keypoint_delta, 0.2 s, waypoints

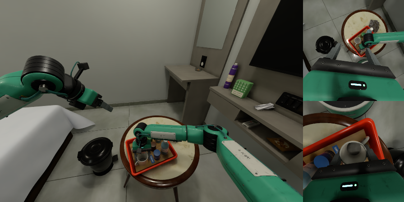R -56 654 356, 2 96 -26, -99 -2 -15, 70. L -213 248 359, 25 82 52, 90 0 -43, 82. Base. Head 0 32. Camera 1185, 0 53 85, 100 0 0

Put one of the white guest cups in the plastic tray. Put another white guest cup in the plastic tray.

R497502498489500498509500501 L498501501501500498502500500 B500500501 E500501
